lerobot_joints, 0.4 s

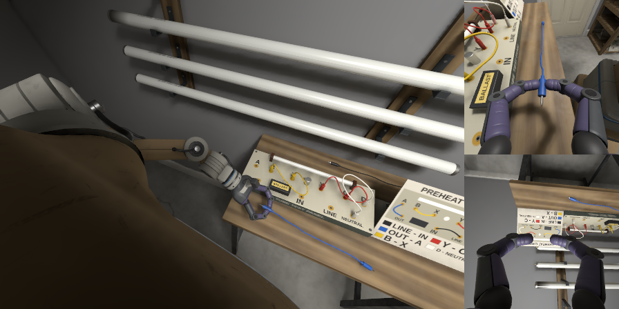R joints -17 65 22 139 -69 -22 5, 343 -350 1011, 58 27 -77, -42 91 0, 25, tips 0 -21 130, 0 21 131. L joints 5 42 -36 94 -40 4 109, 322 145 832, 29 -79 -54, -94 -34 0, 6, tips 0 13 130, 0 -10 131. Torso joints 587. Base. Head 46 53. Camera 66 53 1448, 42 44 -80, 72 -69 0
{"right_j1.pos": -17.1, "right_j2.pos": 64.8, "right_j3.pos": 21.9, "right_j4.pos": 139.0, "right_j5.pos": -68.8, "right_j6.pos": -21.8, "right_j7.pos": 4.9, "right_grip.pos": 20, "right_thumb_x.pos": 0.0, "right_thumb_y.pos": -21.0, "right_thumb_z.pos": 129.8, "right_index_x.pos": 0.0, "right_index_y.pos": 20.5, "right_index_z.pos": 130.8, "left_j1.pos": 5.2, "left_j2.pos": 41.8, "left_j3.pos": -35.7, "left_j4.pos": 93.8, "left_j5.pos": -40.0, "left_j6.pos": 3.5, "left_j7.pos": 109.0, "left_grip.pos": 5, "left_thumb_x.pos": 0.0, "left_thumb_y.pos": 12.9, "left_thumb_z.pos": 129.7, "left_index_x.pos": 0.0, "left_index_y.pos": -10.1, "left_index_z.pos": 131.1, "t1.pos": 587.1, "forward.pos": 0.0, "left.pos": 0.0, "turn_left.pos": 0.0, "pan.pos": 46.2, "tilt.pos": 52.9}

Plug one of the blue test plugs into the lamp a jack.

{"right_j1.pos": -17.0, "right_j2.pos": 64.8, "right_j3.pos": 21.9, "right_j4.pos": 139.0, "right_j5.pos": -68.8, "right_j6.pos": -21.8, "right_j7.pos": 4.9, "right_grip.pos": 20, "right_thumb_x.pos": 0.0, "right_thumb_y.pos": -21.0, "right_thumb_z.pos": 129.9, "right_index_x.pos": 0.0, "right_index_y.pos": 20.8, "right_index_z.pos": 130.7, "left_j1.pos": 8.9, "left_j2.pos": 42.6, "left_j3.pos": -41.6, "left_j4.pos": 76.3, "left_j5.pos": -44.2, "left_j6.pos": 17.3, "left_j7.pos": 95.4, "left_grip.pos": 0, "left_thumb_x.pos": 0.0, "left_thumb_y.pos": 4.8, "left_thumb_z.pos": 124.5, "left_index_x.pos": 0.0, "left_index_y.pos": 0.9, "left_index_z.pos": 124.0, "t1.pos": 587.1, "forward.pos": -0.1, "left.pos": 0.0, "turn_left.pos": 0.0, "pan.pos": 46.1, "tilt.pos": 52.9}
